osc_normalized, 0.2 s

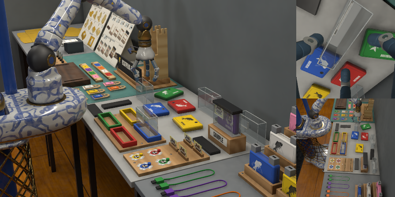R 549 115 121, 0 0 -100, 100 0 0, 75, tips 0 -46 147, 39 23 147, -40 23 147. Base. Camera -216 -1772 780, 35 87 -35, 92 -39 -4

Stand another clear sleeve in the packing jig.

[0.004, -0.004, -0.075, 0.000, 0.000, 0.000, -0.06, 0.000, 0.000, 0.000, 0.000, 0.000, 0.000, 0.000, 0.000, 0.000, 0.000, 0.000, 0.000]
